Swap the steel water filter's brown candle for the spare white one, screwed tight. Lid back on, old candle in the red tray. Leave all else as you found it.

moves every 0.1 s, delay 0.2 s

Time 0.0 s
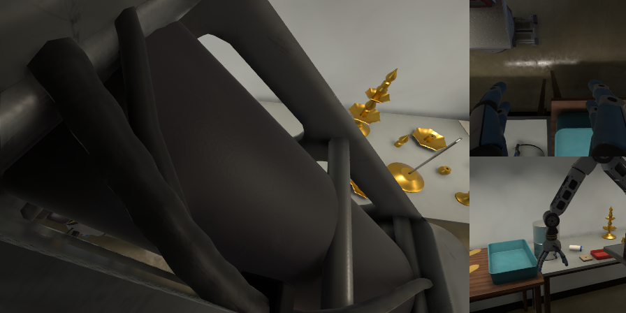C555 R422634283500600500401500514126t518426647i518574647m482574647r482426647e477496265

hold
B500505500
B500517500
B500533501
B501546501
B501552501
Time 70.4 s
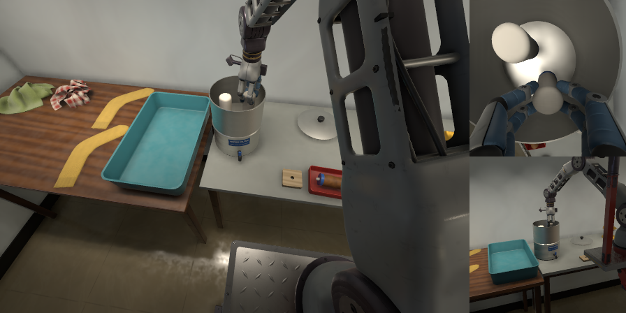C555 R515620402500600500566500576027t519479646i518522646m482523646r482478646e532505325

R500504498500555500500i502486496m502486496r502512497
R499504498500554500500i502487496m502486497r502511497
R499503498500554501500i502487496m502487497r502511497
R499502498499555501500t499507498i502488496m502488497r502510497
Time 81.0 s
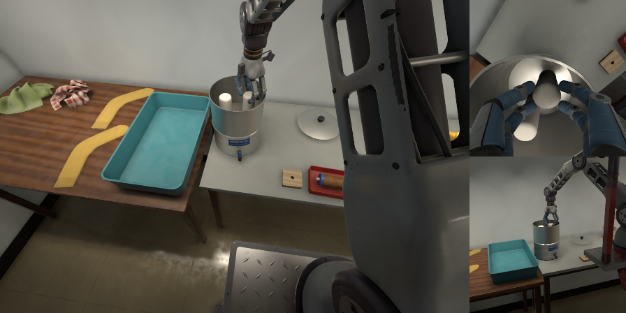C555 R515616402500600500575500434043t519470646i518529646m482529646r482470646e532503323

R499498499500446500500t500501500
R500499500500446500500
R500500500500446500500
R500500500500446500500
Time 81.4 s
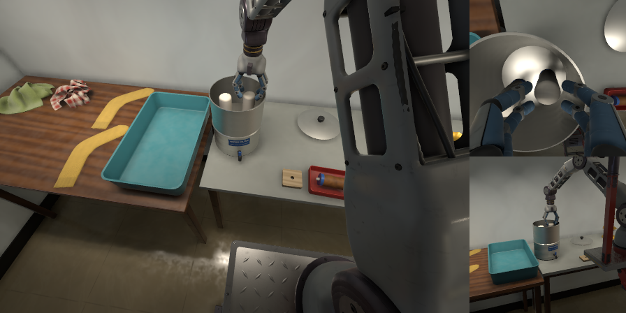C555 R515615402500600500600500508045t518469647i518530647m482530646r482470647e532502323

R500500500500446500500
R500500500500446499500
R500500500500446499500
R500500500500446500500
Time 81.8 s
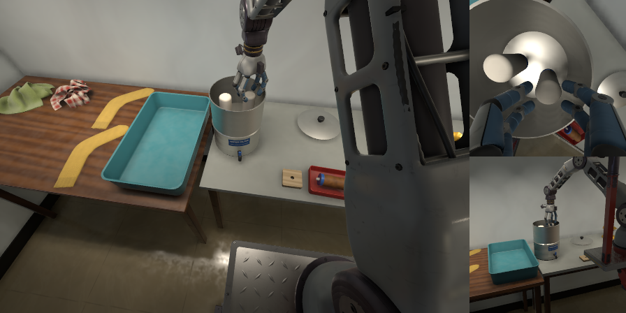C555 R515615402500600500570500571045t518469646i518530647m482530646r482470647e532502323

R500500500500446500500
R500500500500446500500
R500500500500446500500
R500500500500446500500
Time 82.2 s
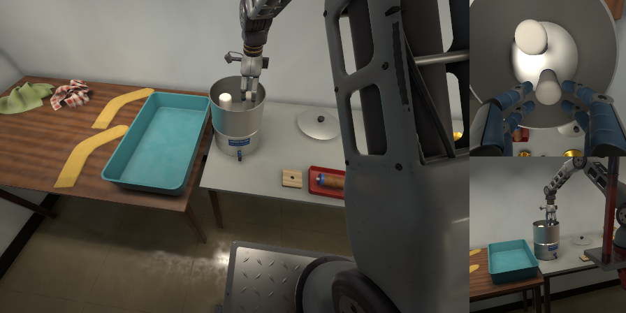C555 R515615402500600500497500600045t518469646i518530647m482530646r482470647e532502323

R500500500500446499500
R500500500500446499500
R500500500500446500500
R500500500500446500500
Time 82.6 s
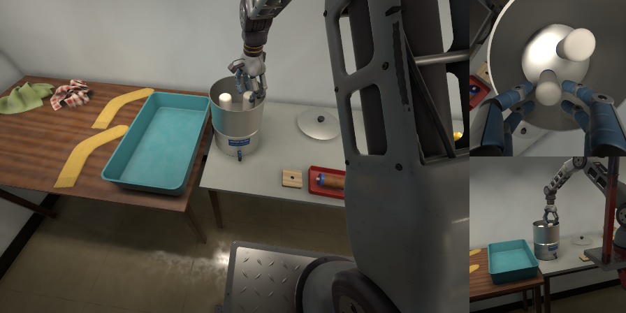C555 R515615402500600500425500567045t518469646i518530647m482530646r482470647e532502323

R500500500500446500500
R500500500500445499500
R500500500500445499500
R500502500500446500500
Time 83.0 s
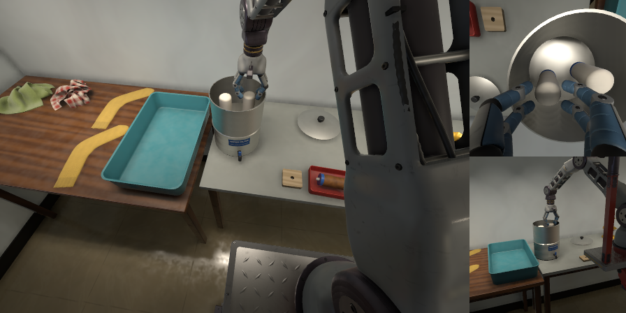C555 R515615402500600500402500481045t518469646i518530647m482530646r482470647e532502323

R500504500500446500500
R500506500500446500500
R500507500500448500500
R500507500500455500500
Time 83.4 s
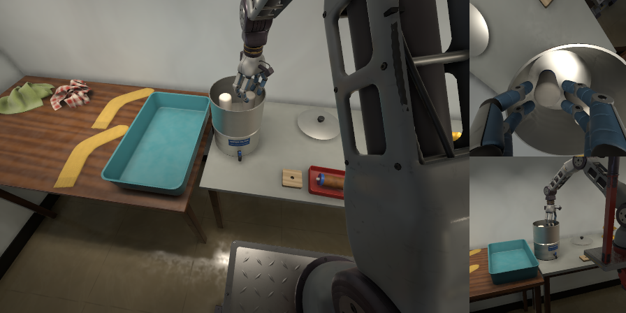C555 R515616402500600500446500416045t518469646i518530647m482530646r482470647e532503323

R500505500500465499500
R500503500500480500500
hold
hold
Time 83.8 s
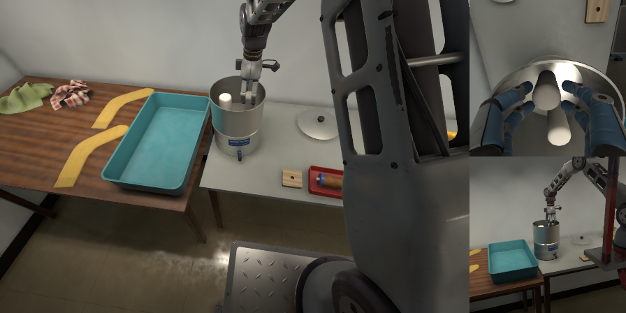C555 R515619402500600500493500400045t518469646i518530647m482530646r482470647e532504324

hold
R500502500t500502500i500498500m500499500r500503499
R500503500t500505500i500495500m500495500r500506499
R500503500r500506500
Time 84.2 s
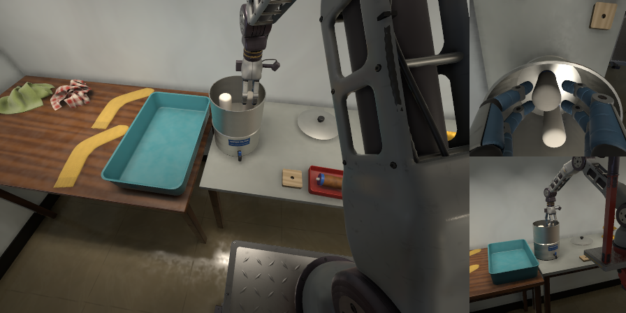C555 R515619402499600499495499400043t518470646i518529647m482530646r482471647e532504324

R500502500t500505500i500495500m500495500r500505500
R500502500t500505500i500495500m500495500r500499500
Rt500503499i500495499m500495499r500506499
Rt500512496i500483494m500483494r500520494
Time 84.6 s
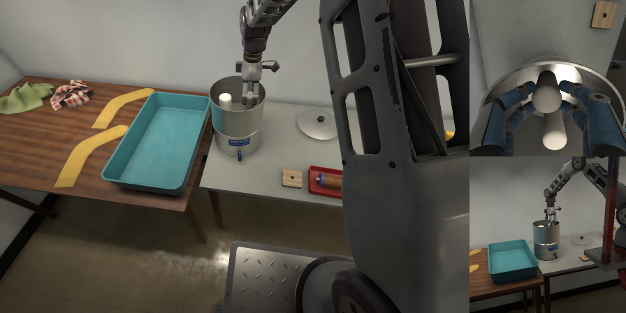C555 R515620402499600500495500400033t518475647i518524647m482524646r482474647e532505325

R500501500500502500500t500521491i500471487m500471487r500533486
R500501500500513500500t500519493i500475489m500475489r500529488
R500500499500527500500t500518493i500475489m500474489r500528488
R500500499500541500500
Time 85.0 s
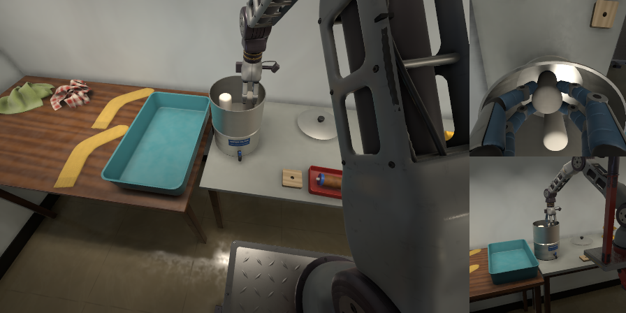C555 R515620402499600500487500401027t519478645i518521645m482521645r482477646e532505325

R500500500500550500500t499519493i500473489m500473489r500530487
R500500500500553500500t499521492i500471487m500471487r500532485
R500500499500554500500
R501500499499554500500t499520492r500531486
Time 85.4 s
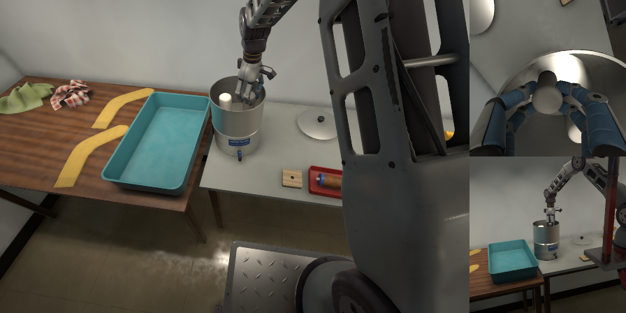C555 R515620402500600500421500439026t519478645i518521645m482521645r482478646e532505325

R501500499499554501500t499519493i500472488m500472488
R501500499500555501500i500473488m500473488r500530487
R500500499500555500500
R500500499500554500500t500517493m500473489r500528488
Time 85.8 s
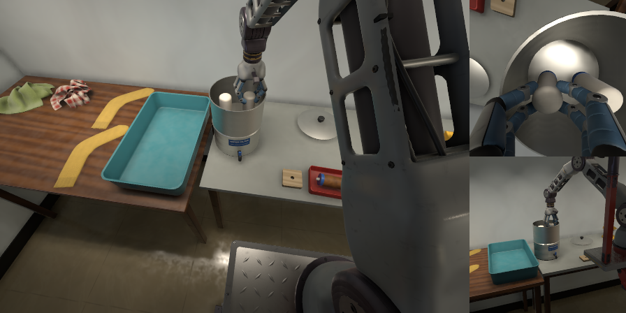C555 R515620402500600500401500516027t519479645i518521645m482521645r482478646e532505325

R500500499500554500500i500474489m500474489r500527488
R501500499500554501500t500516494i500475490
R501500499500554501500t499516494r500527489
R500500499499554501500
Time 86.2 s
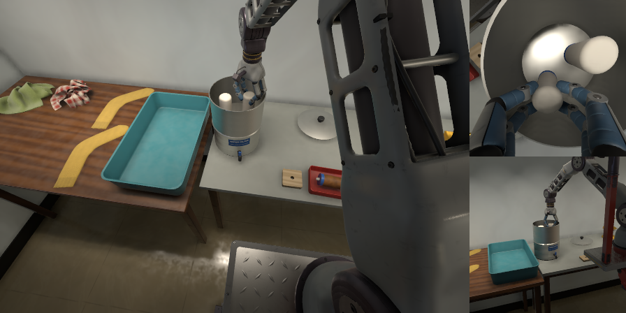C555 R515620402500600501443499582027t519479645i518521646m482521645r482478646e532505325

R500500499499554500500m500475489r500526489
R500500499500555500500
R500500498500555500500
R500500498500554501500
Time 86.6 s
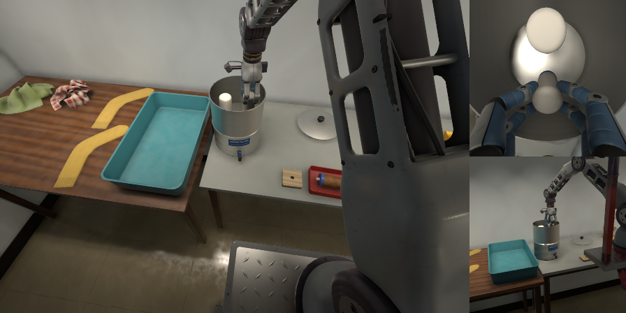C555 R515620402500600500511500599027t519479645i518521646m482522645r482478646e532505325

R500500499500554500500
R500500499500554500500
R500500499500554501500
R500500499500554501500
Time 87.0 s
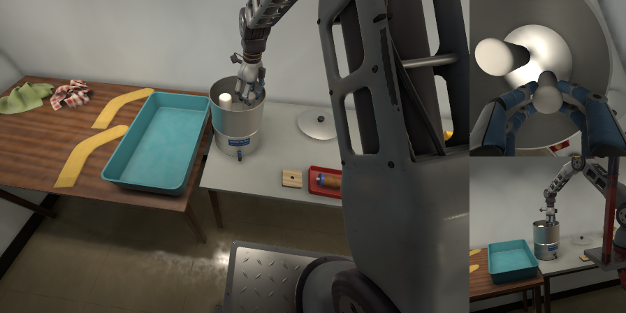C555 R515621402500600500585500552027t519478645i518522646m482522645r482478646e532505325

R500500499500554500500
R500500499500554500500
R500500499500554501500
R500500499500555501500
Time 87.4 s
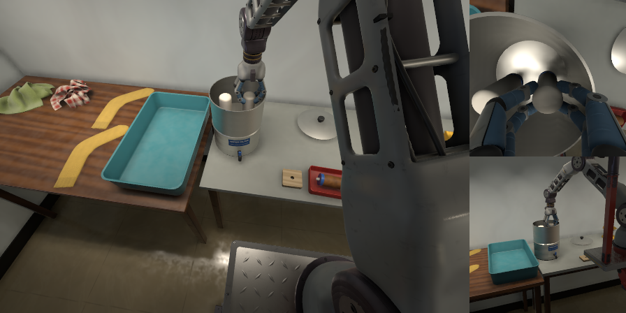C555 R515621402500600500597500474027t519478645i518521646m482521645r482478646e532505325

R500500499500553500500
R500500499499545500500
R500500499500535501500m501476490r501526489
R500500499500520500500
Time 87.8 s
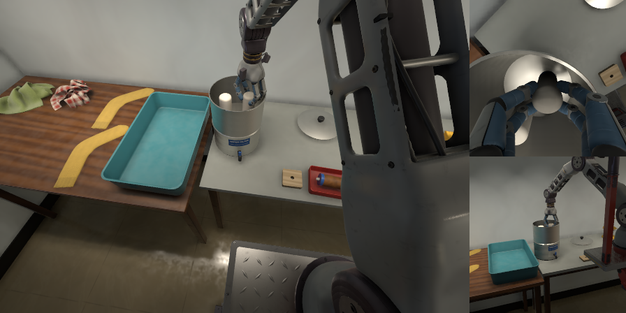C555 R515621402500600500556500417027t519478645i518521646m482521645r482478646e532505325

hold
hold
hold
R500499499t500508497i500487496m500487496r500514496
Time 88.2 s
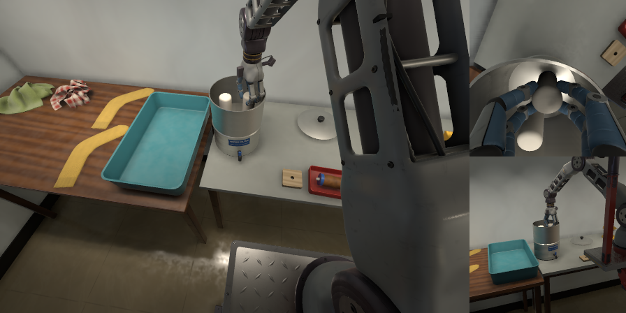C555 R515620402500600500546500411030t519476646i518522646m482522646r482476646e532505325

R500498499t500499500i500499500m500499500r500501500
Ri500501500m500501500r500499500
R500497500
R500495500t500500499i500501500m500501500
R500493500500498500500i500501500m500501500r500500499
R500492500500488500500t500496500i500505500m500505500r500497500
R500493500500475500500t499495501i500507500m500507501r500495500
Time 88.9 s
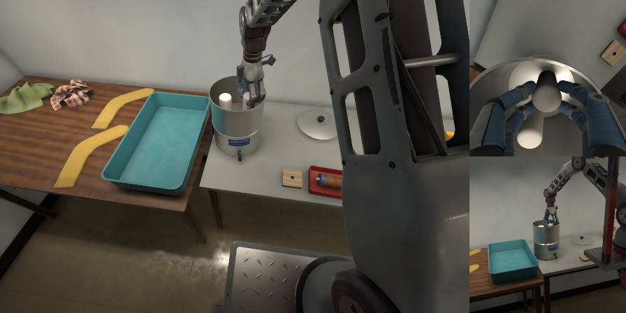C555 R515619402500600500547500412033t519475646i518524646m482523646r482474646e532504324

R500493500500462500500t499494501r500495500
R500493500500453500500t499497500r500497500
R500495499500450500500t500499500
R500499499500450500500
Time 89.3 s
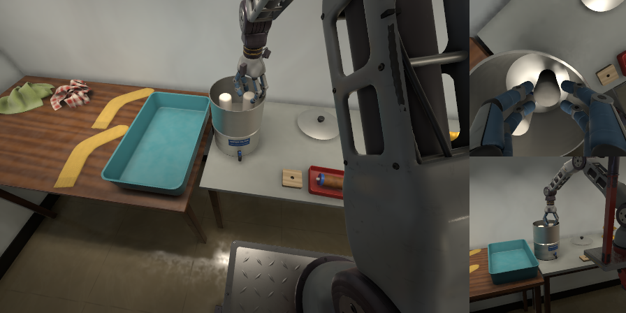C555 R515615402500600500589500455045t518469646i518530646m482530647r482470646e532503323

R500502500500450500500
R500503500500449500500
R500506500500449500500
R500508500500451500500
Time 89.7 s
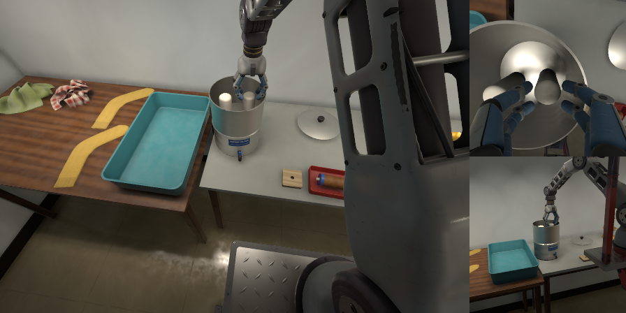C555 R515616402500600500598500520045t519469646i518530646m482530647r482470646e532503323

R500507500500458500500
R500505500500468500500
R500503500500482500500m500501500
hold
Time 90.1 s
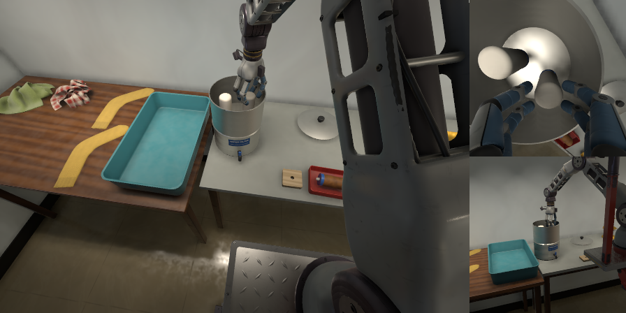C555 R515619401500600500566500575045t519469646i518530646m482530647r482470646e532504324

R500500500500499500500
hold
Rt500501500i500499500m500498500r500501500
R500501501t500504500i500496500m500495500r500504500
R500503501
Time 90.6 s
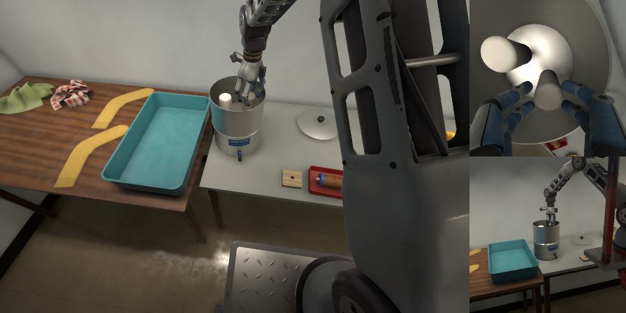C555 R515619402500600500564500577045t519470646i518530646m482530647r482470646e532504324

R500504500t500505500i500496500m500495500r500504500
Rt500504500i500496500m500495500r500504500
R500501500t500504500i500496500r500504500
R500501500t500504500i500501500m500499500r500504500
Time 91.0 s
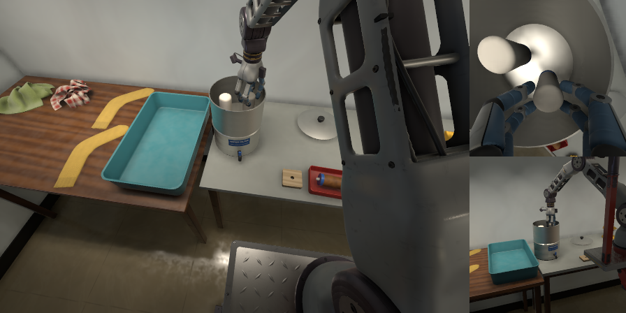C555 R515620402500600500564500577035t519475646i518526646m482525647r482475646e532505325

Rt500506498i500491498m500490497r500508498
R500501500500502500500t500518493i500474490m500473489r500524490
R500501500500513500500t500527487i500460480m500460479r500537481
R500500500500525500500t500523490i500466484m500465483r500531485
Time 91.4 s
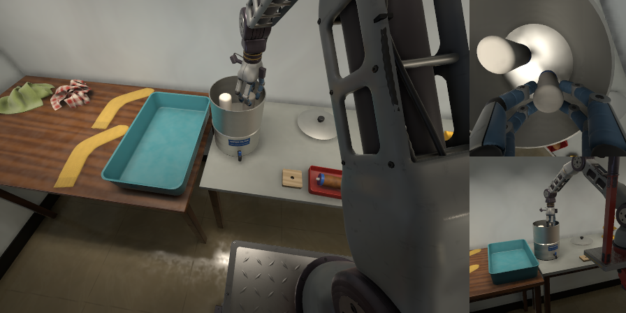C555 R515621402500600500567500575029t519478646i518523646m482522646r482479645e532505325

R500500500500538500500t499516494i500476491m500476490r500521492
R500500500500547500500t499514495i500479493m500479492r500518493
R500500500500550500500
R500501500500551500500t499517494i500476491m500476490r500521491
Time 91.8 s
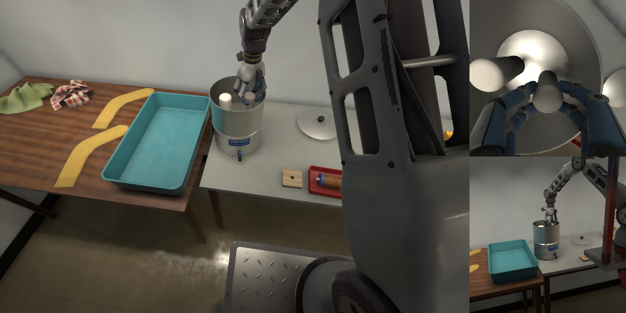C555 R515621402500600500597500524029t519478646i518523646m482521646r482479645e532505325

R500502500500551500500t500519493i500474490m500474489r500524490
R500503500500550500500i500473489m500473488r500525489
R500503500500543500500
R501504500500534500500i500474490m500474489r500524490
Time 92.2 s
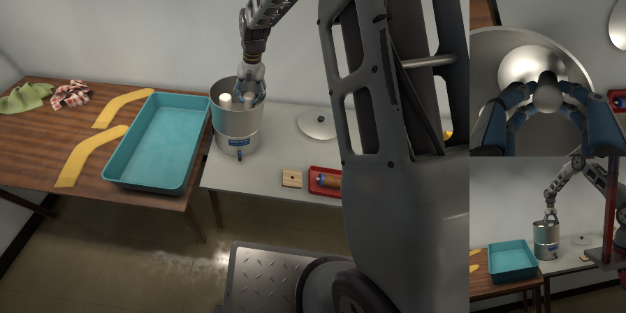C555 R515621402500600500588500453029t519478646i518523645m482521646r482479645e532505325

R501504500500525500500
R501504500500518500500
R501504499500512500500
R501504500500509500500t499518493i500477491m500475490r500522491
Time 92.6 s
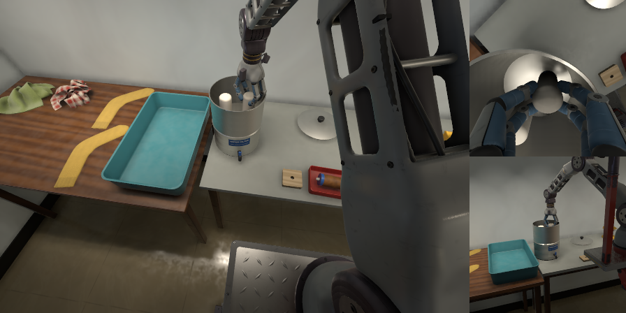C555 R515621402500600500569500428028t519478646i518522645m482521646r482480645e531505325

hold
R501503500t499518493m500477491r500521492
hold
hold
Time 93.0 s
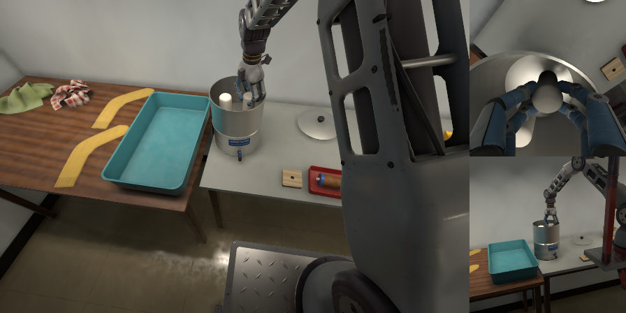C555 R515621402500600500566500425029t519477646i518522645m482520646r482480645e531505325

Rt500509497i500488496m500488496r500511496
R501502500t500501500i500499500m500499500r500501500
Rt500499500i500501500m500501500r500499500
hold
R502501501t500500499m500501500r500499500
R502499501t500499500i500500499m500501500r500499500
R501490501t500496500i500504500m500505500r500494500
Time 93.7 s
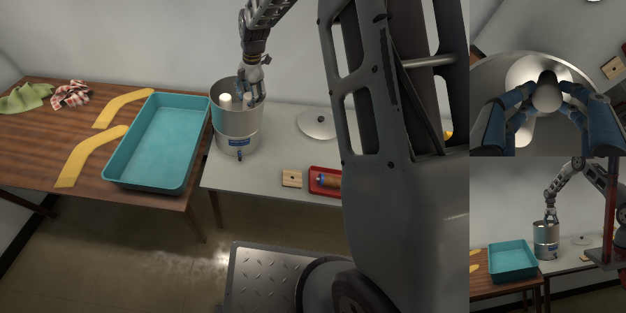C555 R515621402500600500564500423034t519475646i518525646m482522646r482479645e531505325

R502478501t499494500i500506500m500509500r500491501
R506468502501501500500t499495500i500506501m500507500r500491501
R513467504502502501500t499498500i500503501r500495501
R529472510504502501500
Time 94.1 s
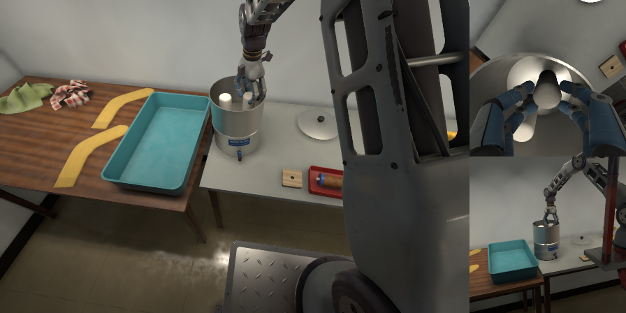C555 R516613402500600501563501422044t519469646i518529646m482529646r482471646e533501322

R545480515507502501500t500501501m500501501r500501501
R555492517508500500500r500501500
R558503516509498499500
R558515516509495498500
